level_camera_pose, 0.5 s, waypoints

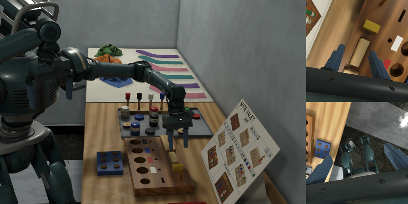R -279 461 1077, 0 100 0, -74 0 -67, 110. L 142 755 1365, 11 95 -29, -94 0 -34, 52. Base. Camera 859, 2 39 92, 100 -5 0
R430615519500600500426500433110 L536689591511595471406500466052 B500500500

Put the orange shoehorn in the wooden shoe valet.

L537680641517597485434500425052
